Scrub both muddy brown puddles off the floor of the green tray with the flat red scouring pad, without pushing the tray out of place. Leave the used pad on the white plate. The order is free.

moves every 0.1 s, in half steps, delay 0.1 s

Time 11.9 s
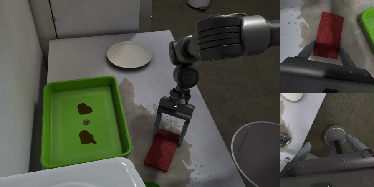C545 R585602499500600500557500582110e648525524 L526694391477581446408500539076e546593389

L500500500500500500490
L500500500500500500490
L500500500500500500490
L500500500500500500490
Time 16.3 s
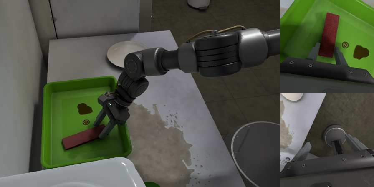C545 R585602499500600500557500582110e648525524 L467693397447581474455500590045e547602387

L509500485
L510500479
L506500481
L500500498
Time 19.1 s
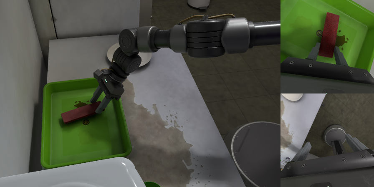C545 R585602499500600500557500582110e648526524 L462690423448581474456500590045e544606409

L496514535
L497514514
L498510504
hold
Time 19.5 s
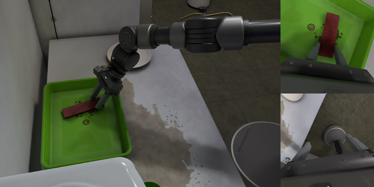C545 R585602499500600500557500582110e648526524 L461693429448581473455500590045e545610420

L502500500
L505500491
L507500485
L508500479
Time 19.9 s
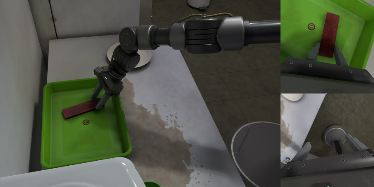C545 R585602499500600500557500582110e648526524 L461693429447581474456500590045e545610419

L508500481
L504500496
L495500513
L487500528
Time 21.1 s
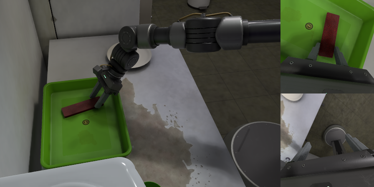C545 R585602499500600500557500582110e648526524 L460693431447581474456500590045e546611422

L512498479
L502500496
L493500511
L491500525
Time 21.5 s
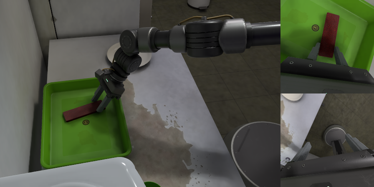C545 R585602499500600500557500582110e648526524 L462693426447581474456500590045e545609414

L489498527
L492498519
L497500506
hold
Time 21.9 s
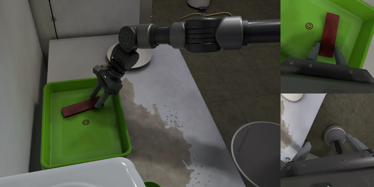C545 R585602499500600500557500582110e648526524 L460693431447581474456500590045e546611422

hold
hold
L500480500
L502460502
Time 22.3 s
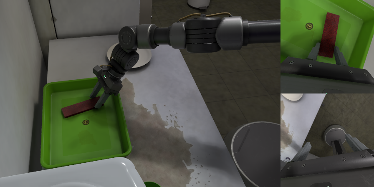C545 R585602499500600500557500582110e648526524 L460693431447581474456500590045e546611422

L505434508e492444481
L512422517500502500500
L524426542500506500500
L539442568500508500500
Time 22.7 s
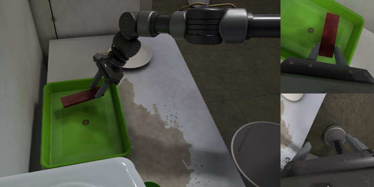C545 R585602499500600500557500582110e648526524 L462680433447581475457500590045e544602418

L549464589500510500500
L556486597500510500500
L557496601500510500500
L559500602500508498500
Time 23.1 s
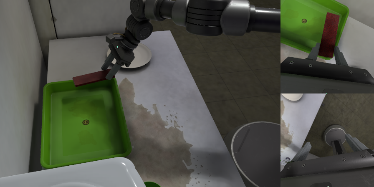C545 R585602499500600500557500582110e648526524 L472674451445581479463499593045e544595420

L559502601500508498500
L559502601500510500500
L557502601500510500500e515498571
L557506601500510500500
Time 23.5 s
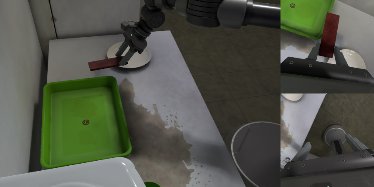C545 R585602499500600500557500582110e648526524 L484674472444581482469500595045e546595432

L559510601500510500500
L556514599500508500500
L554520593500508500500
L551526587500508500500
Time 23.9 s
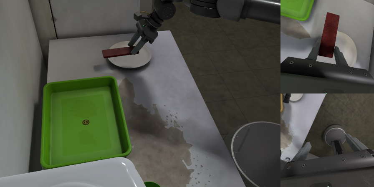C545 R585602499500600500557500582110e648526524 L495676493443581486475500597045e552597448

L541528570500508500500
L529526551500506500500
L515516527
L505504510
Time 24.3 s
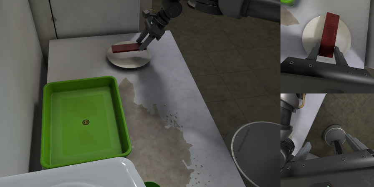C545 R585602499500600500557500582110e648526524 L503682506443581488480500598045e558602460

L500500500
hold
hold
L502516496
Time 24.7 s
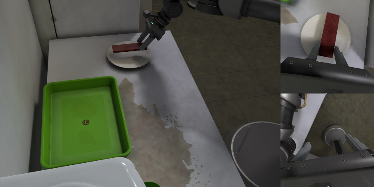C545 R585602499500600500557500582110e648526524 L503682506442581488480500598045e559602462

L501532494
L501538492
L502530496
L502522498
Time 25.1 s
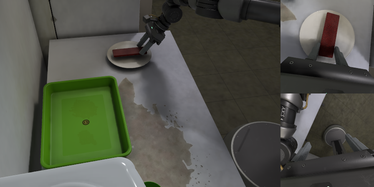C545 R585602499500600500557500582110e648526524 L503688505442581488480500598045e559605461

L502514500
hold
hold
L500500500
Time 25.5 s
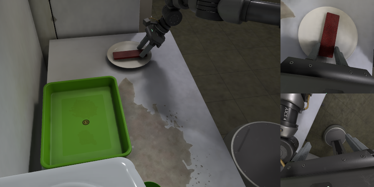C545 R585602499500600500557500582110e648526524 L504691505442581488480500598045e560608461

hold
hold
L500500500500500500540
L500500500500500500540
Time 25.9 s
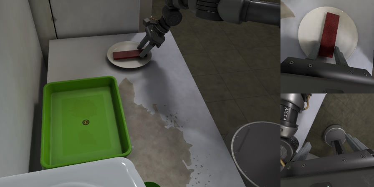C545 R585602499500600500557500582110e648526524 L504691505442581488480500598045e560608461

L500500500500500500540
L502500500500500500540
L502500500500500500536
hold
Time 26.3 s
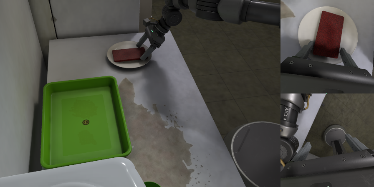C545 R585602499500600500557500582110e648526524 L504691505443581488480500598085e560608461

hold
hold
hold
hold
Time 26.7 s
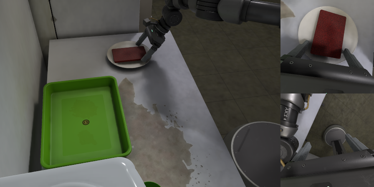C545 R585602499500600500557500582110e648526524 L504691505442581488480500598110e560608461

L500490500
L498472500
L494448497
L489428491
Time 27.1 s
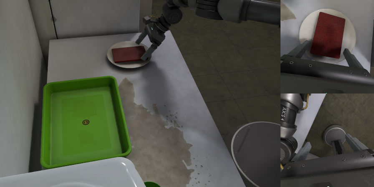C545 R585602499500600500557500582110e648526524 L504688505442581488480500598110e559606461

L481416488
Re500498500 L472412483e486438479
L465418477
L464430478
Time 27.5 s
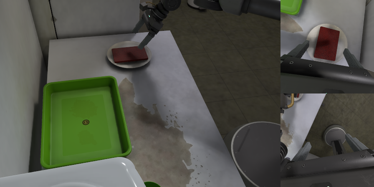C545 R585602499500600500557500582110e648526524 L499670502442581489480500598110e556595457

L472452481
hold
L496494498
hold
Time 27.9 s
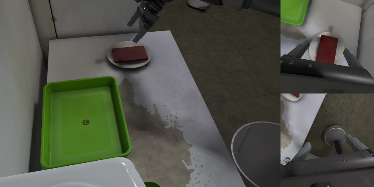C545 R585602499500600500557500582110e648526524 L494662499443581488480500598110e554589454

hold
hold
hold
hold
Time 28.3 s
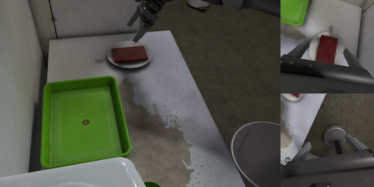C545 R585602499500600500557500582110e648526524 L494662499443581488480500598110e555589454

hold
hold
hold
hold
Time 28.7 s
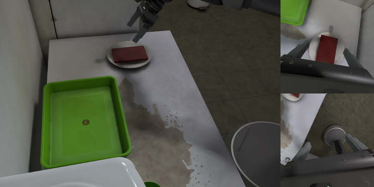C545 R585602499500600500557500582110e648526524 L494662499442581488480500598110e555589454

hold
hold
hold
hold
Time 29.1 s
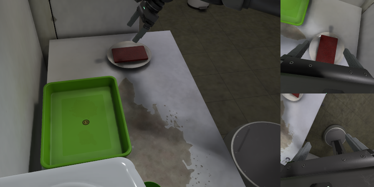C545 R585602499500600500557500582110e648526524 L494662499443581488480500598110e555589454

hold
hold
hold
hold
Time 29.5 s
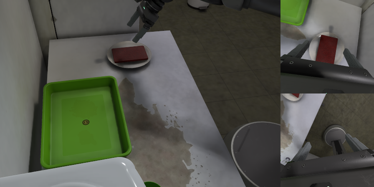C545 R585602499500600500557500582110e648526524 L494662499443581488480500598110e555589454

done
